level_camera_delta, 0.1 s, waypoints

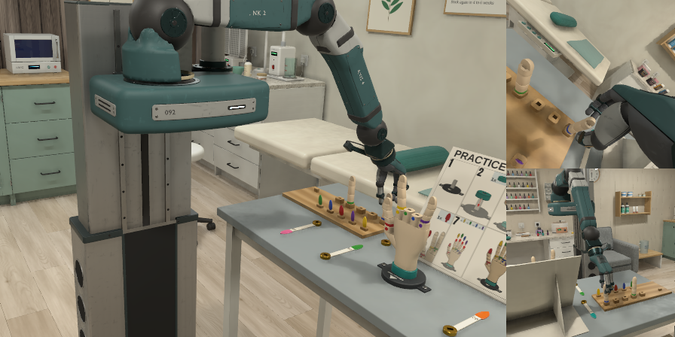R 400 495 1311, 0 100 0, 84 0 54, 35, tips 15 22 124, 21 72 125, 4 72 126. Base. Camera 587, 1 31 95, 100 -5 0

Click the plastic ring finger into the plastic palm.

R500500501501500500487t501508501i501495501m499495501 B499500500
